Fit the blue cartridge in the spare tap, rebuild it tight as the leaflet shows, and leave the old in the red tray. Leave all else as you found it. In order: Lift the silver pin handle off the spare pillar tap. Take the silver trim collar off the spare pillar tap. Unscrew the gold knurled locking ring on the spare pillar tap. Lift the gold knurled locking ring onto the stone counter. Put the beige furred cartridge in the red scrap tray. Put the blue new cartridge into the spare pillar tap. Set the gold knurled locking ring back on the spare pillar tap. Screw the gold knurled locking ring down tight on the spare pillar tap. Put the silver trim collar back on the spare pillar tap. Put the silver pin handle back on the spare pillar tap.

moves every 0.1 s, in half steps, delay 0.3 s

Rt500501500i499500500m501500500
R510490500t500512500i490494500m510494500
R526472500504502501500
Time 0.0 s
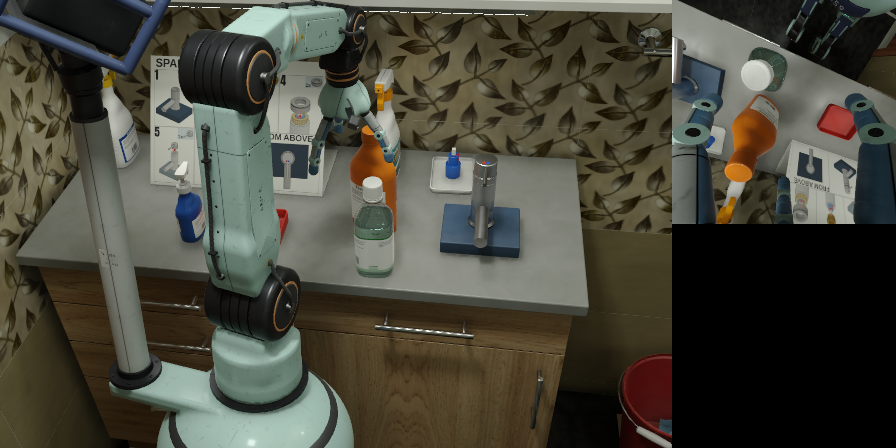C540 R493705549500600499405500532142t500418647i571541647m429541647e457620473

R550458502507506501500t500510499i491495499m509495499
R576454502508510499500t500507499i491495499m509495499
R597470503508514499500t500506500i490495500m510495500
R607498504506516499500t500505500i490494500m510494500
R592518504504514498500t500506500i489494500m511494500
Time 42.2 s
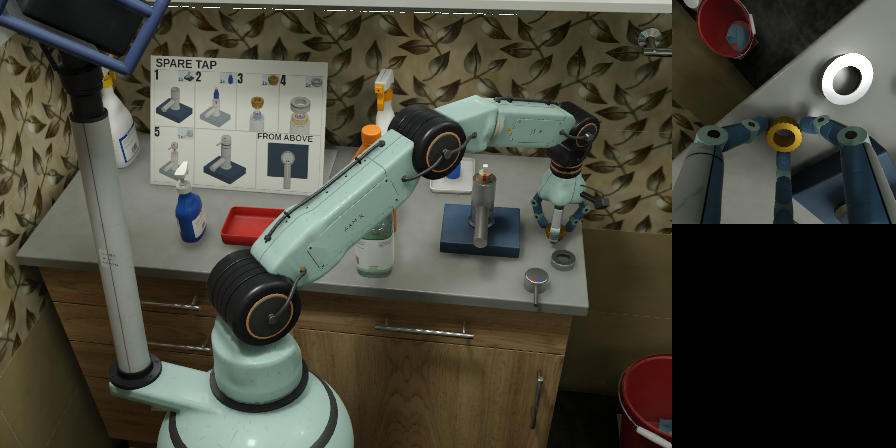C540 R599763552500600500402500479044t500469647i526515647m474514647e526677511

R497472500
R486450502500508500500
R472434503500516500500
R455422505500522500500
R439420505499528502500t500505500i497498500m503499500
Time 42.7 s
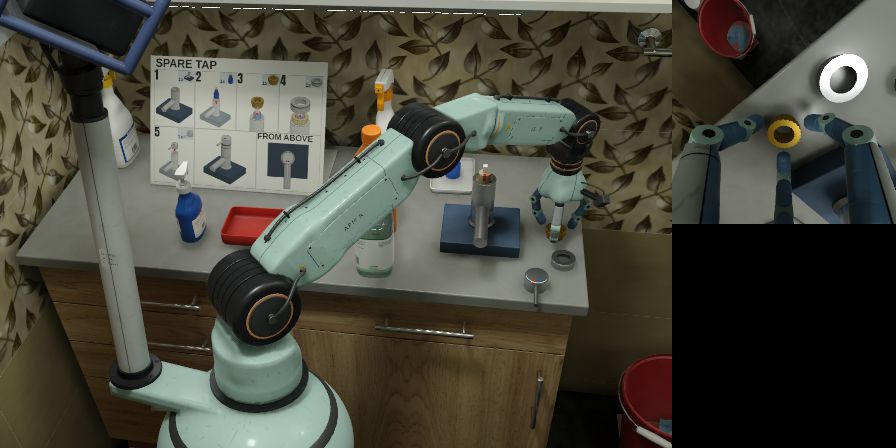C540 R599760552500600500402500479052t500466647i530517647m470517647e525675511

R429418505499534502500t500506500i496497500m504498500
R427422505499536502500t500506500i496497500m504498500
R423424507500536503500i496498500m504498500
R420426508500536503500t500505498i494497498m505497498
R426438510499532502500t500501500i498499500m502499500
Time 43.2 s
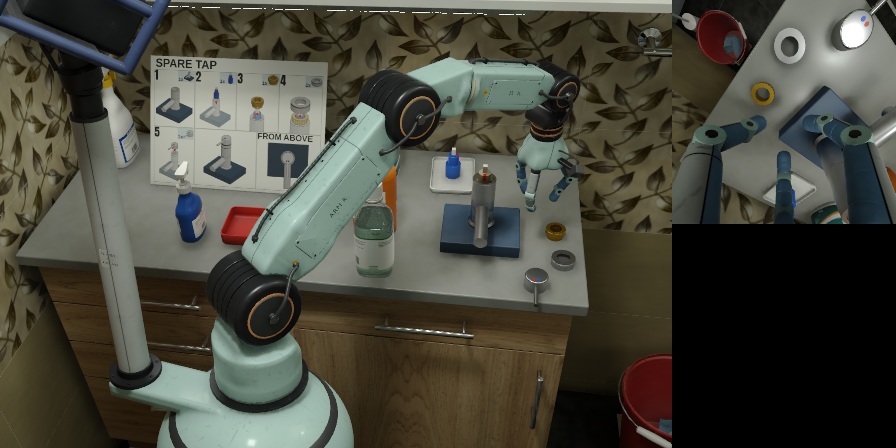C540 R585740554501600500400501503046t500470647i527516647m472516647e513657509

R434454512499528502500t500499500
R450470511499520502500
R468482508499512502500t500499500
R486492504
R496498502502502501500
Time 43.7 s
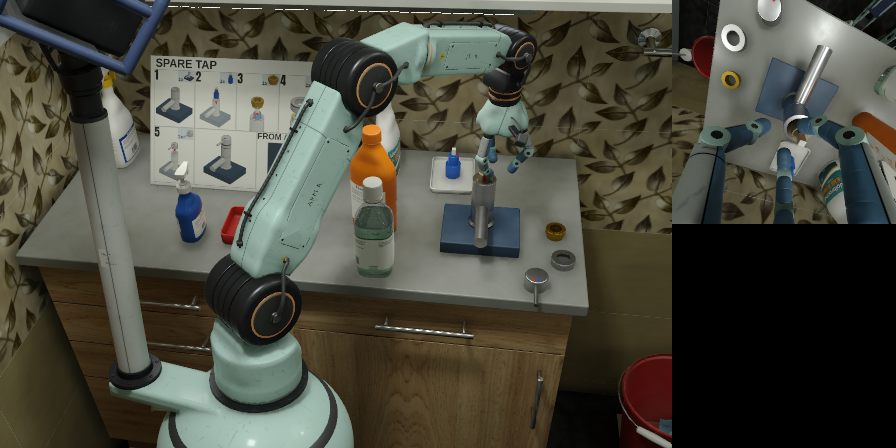C540 R565722556501600500406500534037t500474646i523513646m477514646e497641505

R500500500
hold
hold
R500512500
R500528500
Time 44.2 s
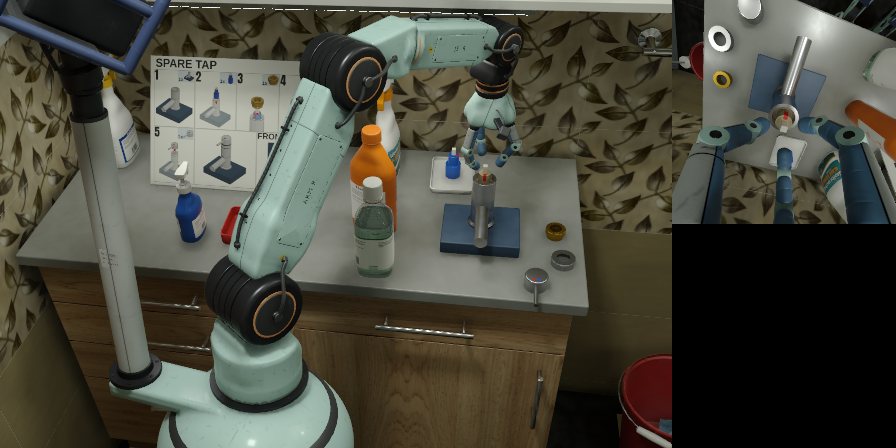C540 R561720557500600500408500539038t500473647i523513647m476514647e494639504

R502536501
R502538501
R500528500
R498510499498502499500
hold
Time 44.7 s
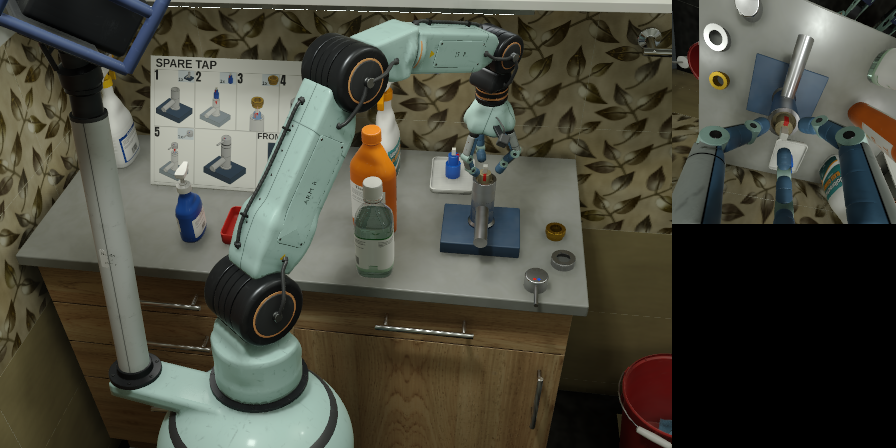C540 R561725557500600500408500539038t500473647i523513647m476514647e495640505

R499498502500500500500t500503500i497498500m503498500
R502500501t500512500i490494500m510494500
R500502500t500512500i490494500m510494500
R500502500t500502499i496498499m503498499
Rt500508496i489494494m511494494
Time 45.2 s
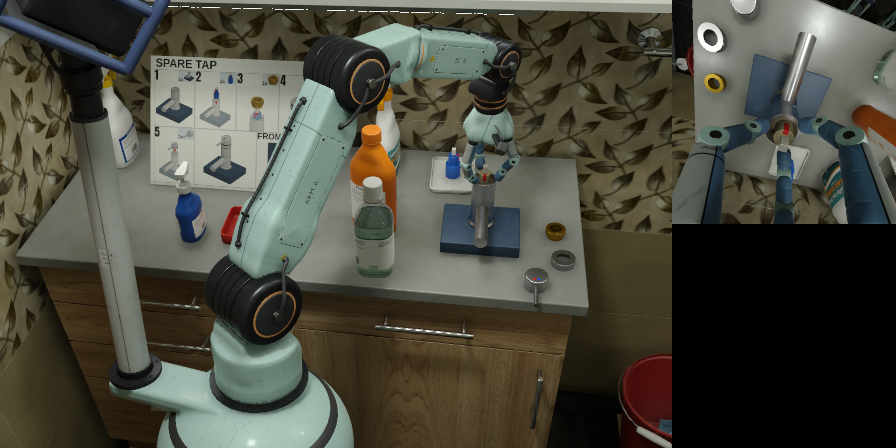C540 R561728557500600500408500540037t500474647i523513647m477513647e495641505

Rt500516491i480489487m520488487
Rt500521489i475486483m526486483
Rm525486484
Rt500519490
Ri475486484
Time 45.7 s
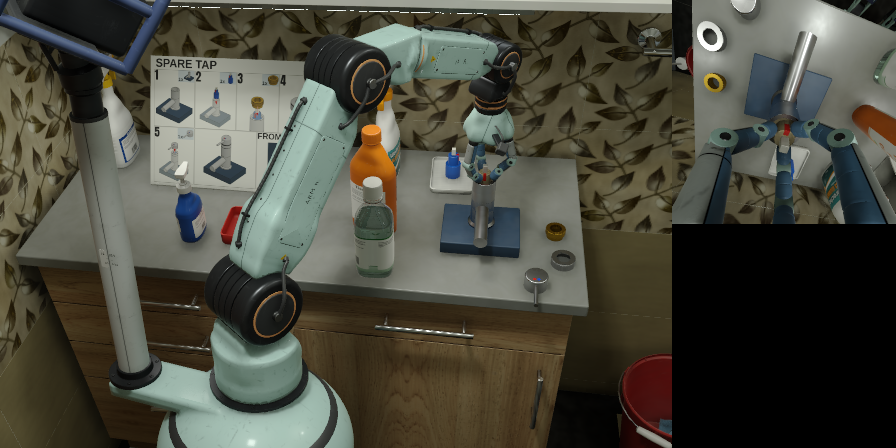C540 R561728557500600500408500540019t500483646i515508646m485509646e495641506

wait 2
R500488500
R500472500
R500466500
R500466500
R500474497506500499500
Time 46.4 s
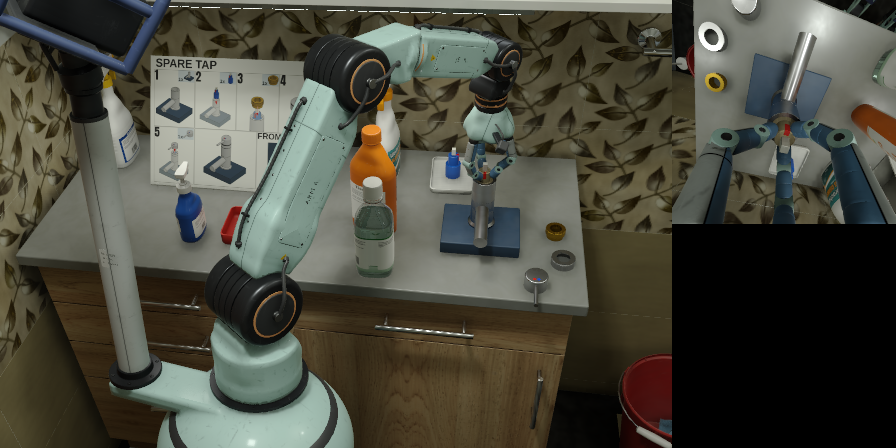C540 R561727557500600500408500540018t500484645i515508646m485508645e495641505

R498482493511500499500
R497482488515500497500
R497480488518500497500
R499482489517500498500
R499488492514500498500
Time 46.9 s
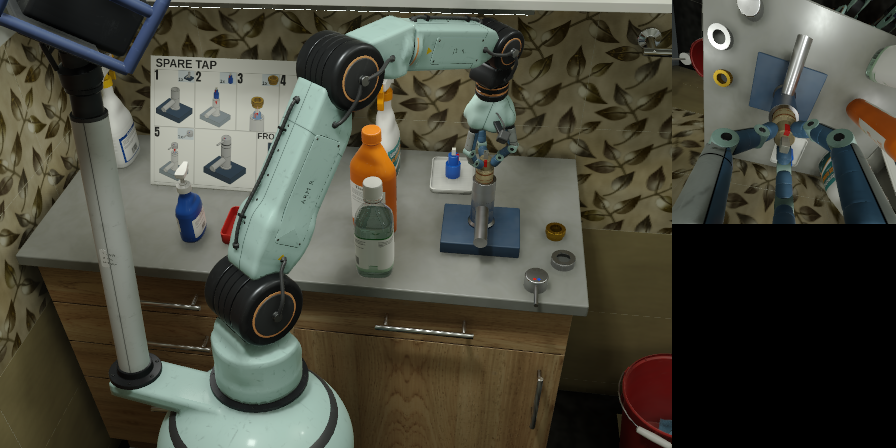C540 R560719557501600506408499540018t500484645i515508646m485508645e493638502

R501494496
hold
R500500500500500500500
hold
hold
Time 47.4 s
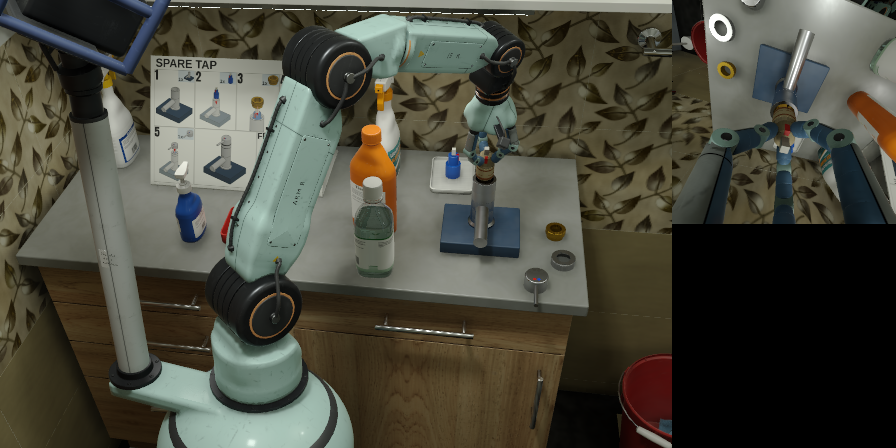C540 R560716555503598517408496539018t500484645i515508646m485508645e489633497

R487494497
R472486493
R449472487496502502500i476485483
R430460482493502502500
R415454481492502501500
R411450480493504502500
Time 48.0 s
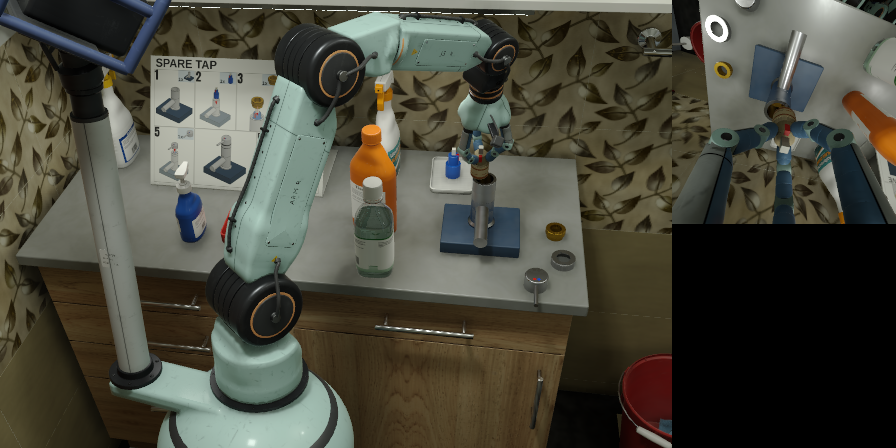C540 R556714554503599517408496540018t500484645i515508646m485508645e486631495

R410448482492504504500
R408448483492502504500
R407452485493502502500
R406456483493502502500
R402464488493502505500
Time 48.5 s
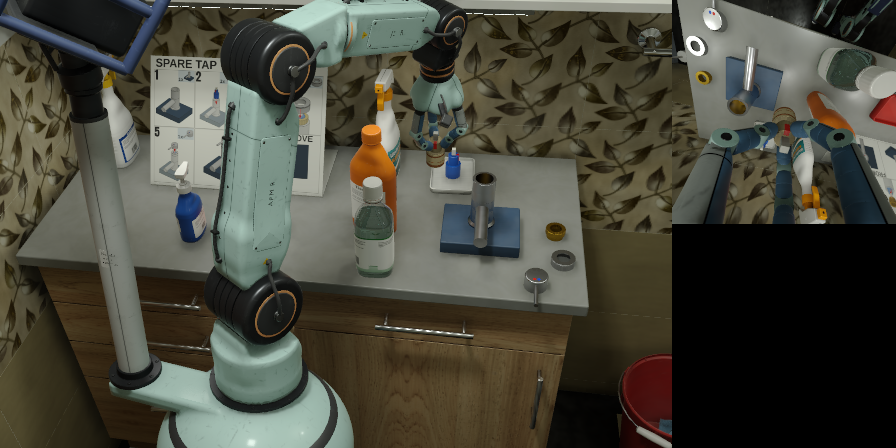C540 R532701548502599510410498543017t500484645i515508646m485508645e469624486

R397476494493502505500
R395496503495504503500
R397516510496504502500
R402534517498504503500
R410548523498504503500
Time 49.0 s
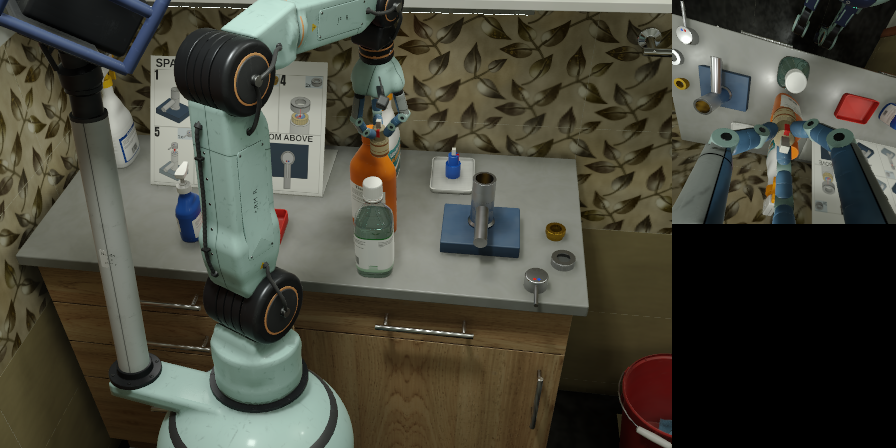C540 R505692546501600505411499545017t500484645i515508646m485508645e456620473

R413558525
R416564528498502503500
R419566528498504503500
R422568527
R423570528500502503500
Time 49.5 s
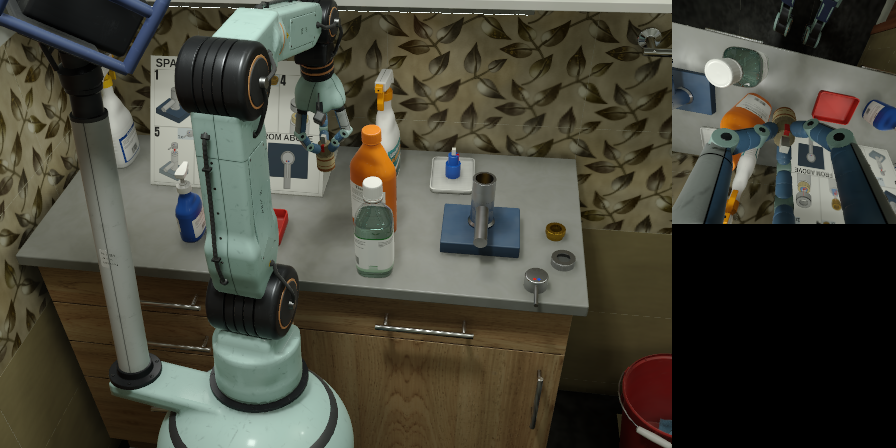C540 R480703551501600502412500548017t500484645i515508646m485508645e456620468

R426570528500504503500
R425570527m523486485
R423572528500504500500
R425572527
R429570525500502503500
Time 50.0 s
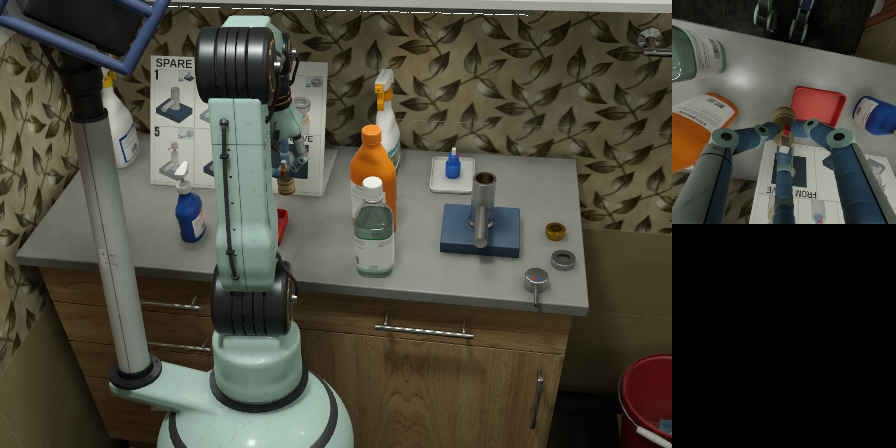C540 R459722558500600500414500551017t500484645i515508646m485508645e459621479

R445560520500502503500
R463546514
R481526508502502501500
hold
hold
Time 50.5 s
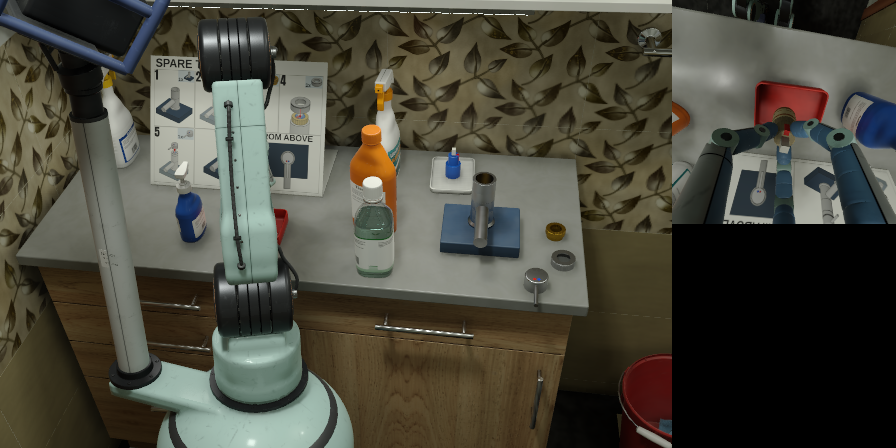C540 R442740565501600500415501553017t500484645i515508646m485508645e456625495

hold
R500524500
R500544500
R500546500
R500540500t500514493i481489489m518489490
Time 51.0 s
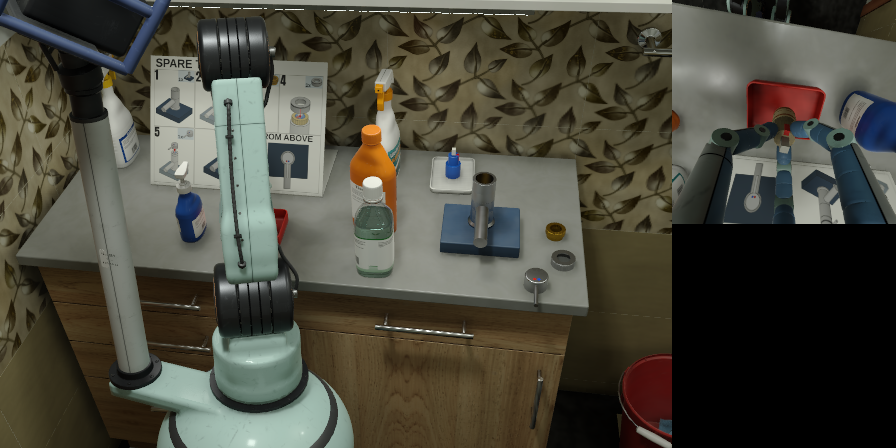C540 R440743566500600500415500553017t500484645i515508646m485508645e455626498

R500524500t500505498i493496497m506496497
R500508500t500499500i501500500m499500500
Rt500497500i503501500m498502500
Rt500495500i504502500m496502500
Rt500492500i507504500m493504500
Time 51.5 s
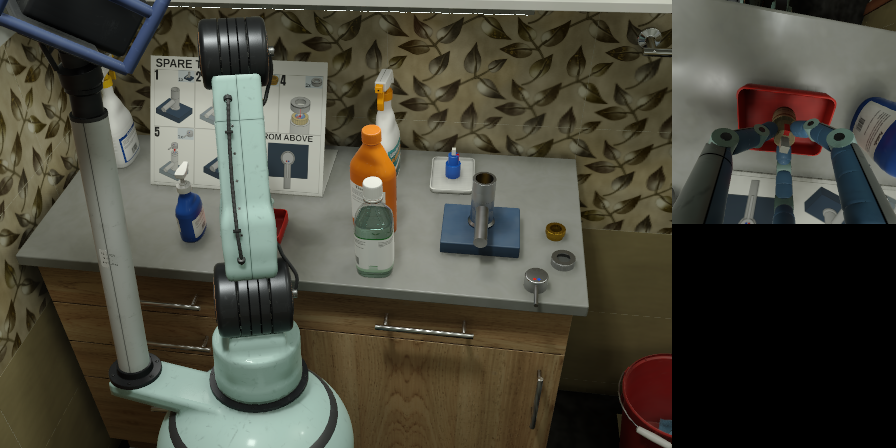C540 R440752565500600500415500553019t500483646i516508646m485509646e454629504

Ri506504501
Rt500496501
R500490500m498501501
R500472500i500501500
R504456498
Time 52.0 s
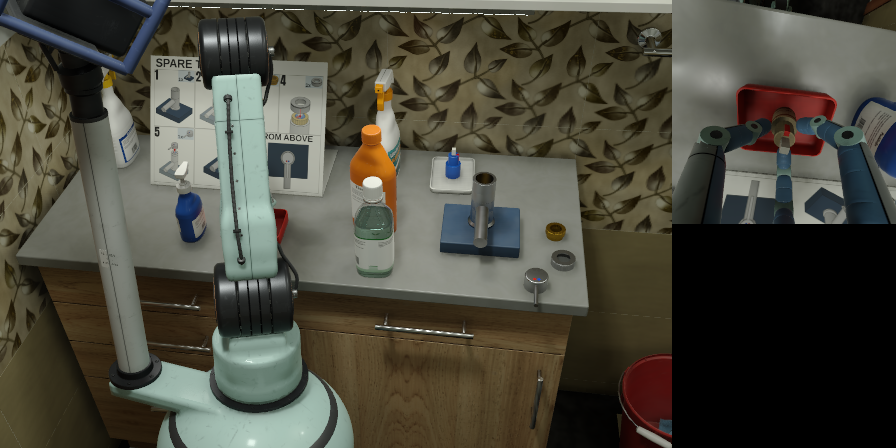C540 R440753565500600500415500553036t500474646i523512646m478513646e454629504

R512446494
R530438488
R552428480500502500500
R567426471
R576428466503502500500
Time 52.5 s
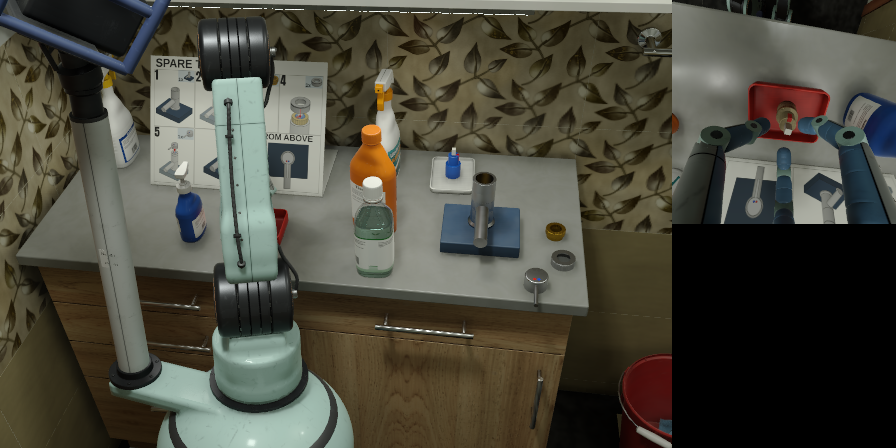C540 R442742565500600501415500553038t500474647i523513647m476514647e456627498

R582432465503502500500
R579434466501504498500
R580432467501504498500
R583434467501502498500
R586440466502502497500
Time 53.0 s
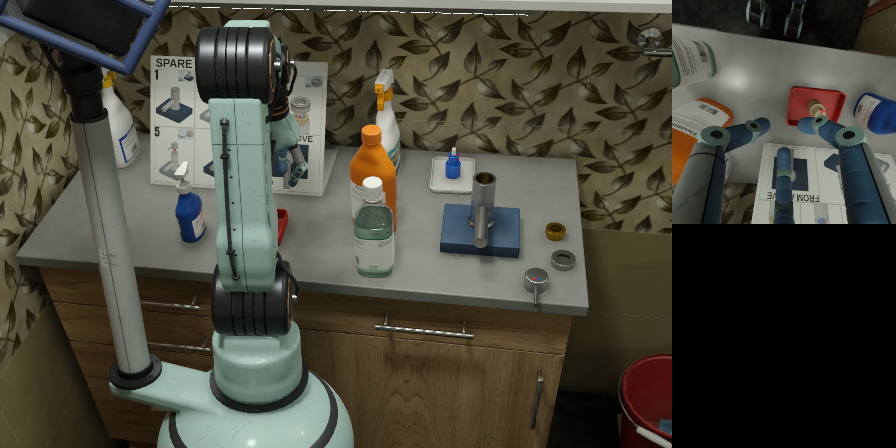C540 R462723556499600503417498555038t500474647i523513647m476513647e459621479

R592444468502502497500
R595452471504502498500
R598460476504504498500
R605474484504504498500
R611488496
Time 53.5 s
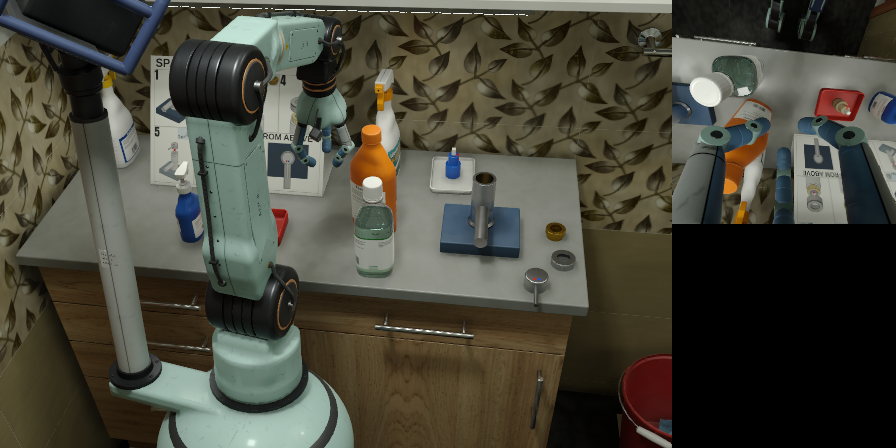C540 R485706547500600506418496557038t500474647i523513647m476513647e455619465

R608508512502502497500
R604528527504500498500
R594544539504500498500
R582556551
R574562561
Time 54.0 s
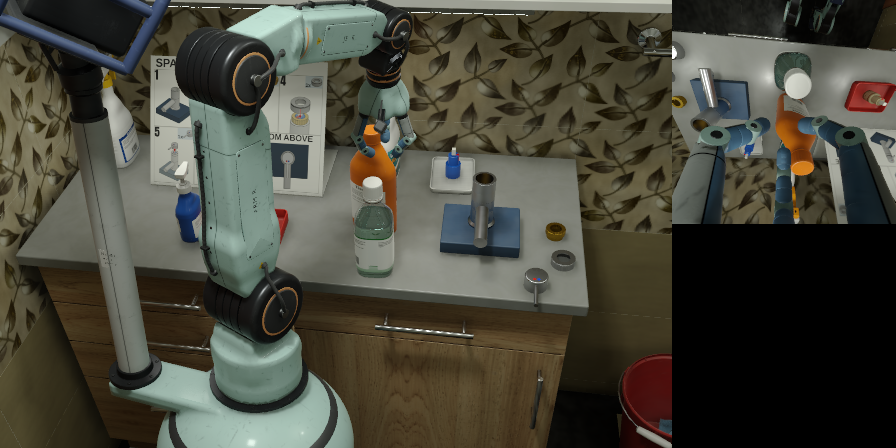C540 R513702546499599510419493559038t500474647i523514647m476513647e456620473

R566562568
R559562573
R553562578
R548560587498502499500
R542554592496502499500
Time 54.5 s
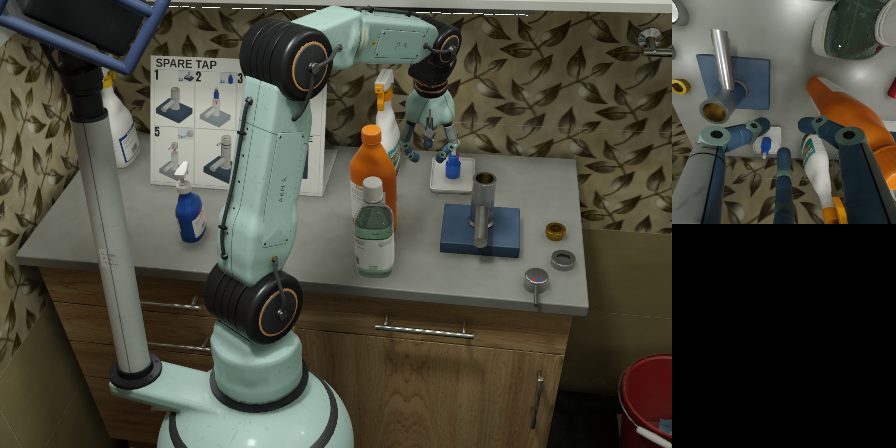C540 R534717561499599511419493558038t500474647i523514647m476513647e475627493

R535550597494504498500
R531548599493504499500
R530548601493504499500
R528548599493504499500
R522546584496504499500
